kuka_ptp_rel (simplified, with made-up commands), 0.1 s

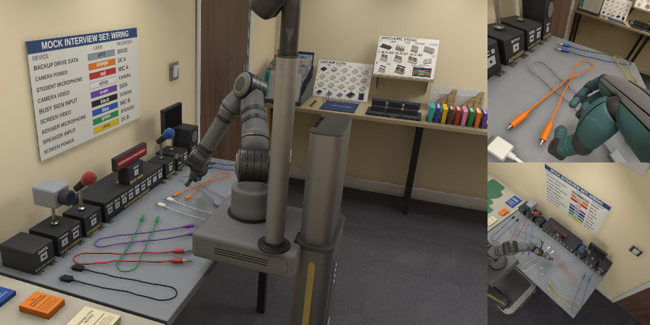R joints 72 37 42 134 51 -48 4, 394 -258 75, 49 -6 -87, -12 -99 0, 19, tips 14 17 91, 14 61 92, 6 36 62. Torso joints 580. Base. Camera -336 1226 806, 31 -88 -36, -94 -34 4

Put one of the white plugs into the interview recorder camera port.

PTP_REL {A1 -1.91, A2 2.26, A3 0.55, A4 -0.49, A5 0.36, A6 -3.17, A7 1.43}
GRIP(16.8)
SET_index({index_x 1.3, index_y -3.7, index_z -1.0})
